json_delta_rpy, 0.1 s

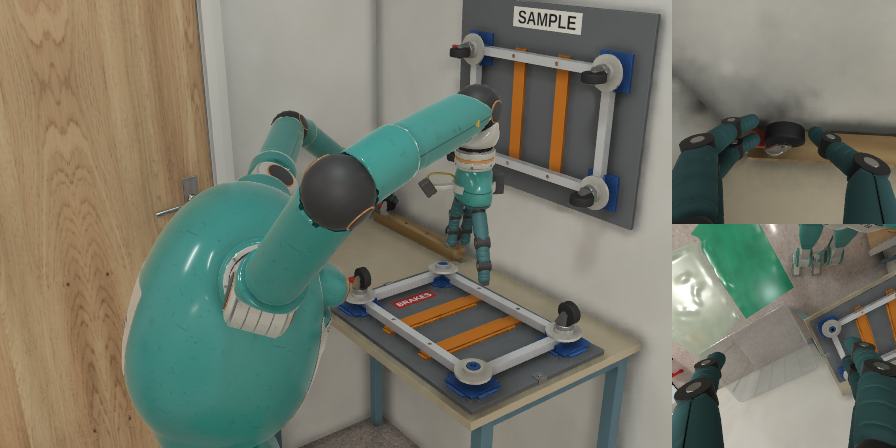R 366 -243 1191, 0 0 -100, 0 100 0, 126, tips 0 -75 146, 12 74 147, -12 74 147. L 416 849 894, 67 35 -66, 46 -89 -1, 53, tips 0 36 146, 12 -35 147, -12 -34 147. Base. Camera 54 -1304 1691, 9 92 -38, 99 -11 -3

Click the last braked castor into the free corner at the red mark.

{"left": {"position": {"x": -0.5, "y": -0.4, "z": -5.4}, "grip": 0.32, "thumb": {"thumb_x": 0.0, "thumb_y": 3.6, "thumb_z": -1.0}, "index": {"index_x": 0.0, "index_y": -4.3, "index_z": -1.0}, "middle": {"middle_x": 0.0, "middle_y": -5.2, "middle_z": -1.0}}}
